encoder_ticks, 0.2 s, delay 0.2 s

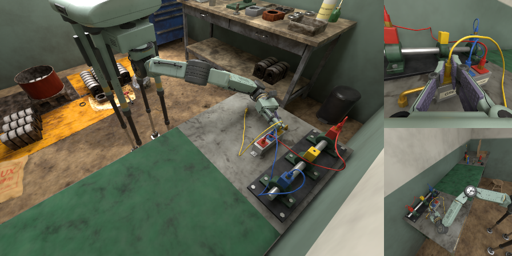R joints 0 105 -124 80 -144 101 114, 922 170 74, 80 -59 -8, -58 -81 12, 12. Torso joints 613. Base. Camera 1012 -448 637, -48 47 -74, 73 69 -3
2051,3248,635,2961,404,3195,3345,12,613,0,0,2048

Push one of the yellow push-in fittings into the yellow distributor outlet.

2054,3251,638,2966,404,3198,3345,30,614,0,0,2048
